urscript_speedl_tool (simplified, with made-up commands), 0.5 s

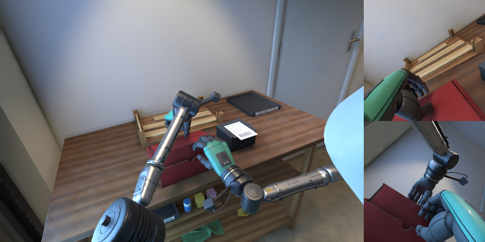R 15 401 524, -43 43 79, -17 -90 40, 16, tips 14 27 124, 22 58 124, 4 59 124, -12 64 121, -28 67 110. L -31 391 635, 2 98 19, 40 16 -90, 22, tips 16 -29 124, 21 -66 126, 4 -66 125, -12 -66 121, -27 -69 109. Base. Camera 507, -5 48 88, 100 10 0

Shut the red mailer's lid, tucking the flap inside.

right: speedl(in_tool([-0.101, 0.005, -0.067, -0.02, -0.07, 0.01]), a=5)
right: rq_move(170)
right: set_thumb([0.002, 0.002, 0.002])
right: set_index([-0.004, 0.000, -0.001])
right: set_middle([0.001, 0.006, -0.001])
right: set_ring([-0.002, 0.004, 0.000])
right: set_little([0.000, 0.008, -0.001])
left: speedl(in_tool([-0.001, 0.001, 0.017, 0.11, 0.00, 0.01]), a=5)
left: rq_move(142)
left: set_thumb([-0.002, -0.002, 0.000])
left: set_index([0.000, 0.000, 0.000])
left: set_middle([0.000, 0.000, 0.000])
left: set_ring([0.000, 0.000, 0.000])
left: set_little([0.000, 0.000, 0.000])
set_base([0.000, 0.000, 0.000])
